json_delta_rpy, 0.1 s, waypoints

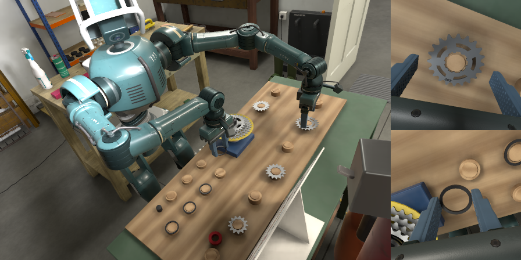R 433 -10 114, 1 1 -100, -14 -99 -1, 42. L 598 335 69, 1 0 -100, 11 -99 0, 98. Base. Camera 868 -501 774, -56 51 -65, 76 62 -17

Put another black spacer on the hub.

{"right": {"position": {"x": -4.8, "y": 18.2, "z": 24.3}, "rotation": {"roll": 0.2, "pitch": 0.5, "yaw": 0.0}, "grip": 0.33}, "left": {"position": {"x": 0.3, "y": 0.2, "z": 0.2}, "rotation": {"roll": 0.1, "pitch": -0.3, "yaw": 0.0}}, "base": {"forward": 0.1, "left": -0.5, "turn_left": 0.0}}
